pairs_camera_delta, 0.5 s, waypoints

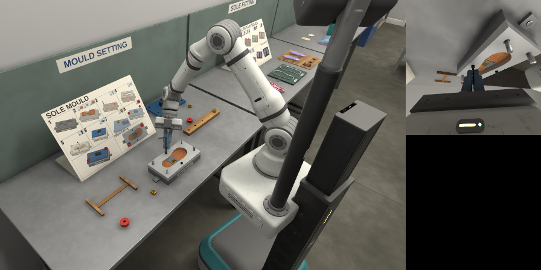R -156 47 1184, -10 100 -2, 100 10 0, 4. Base. Camera 885, 6 -76 -64

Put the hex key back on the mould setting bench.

position x=+0 y=+1 z=+0 grip=+18 | base forward=+0 left=+0 turn_left=+0.0
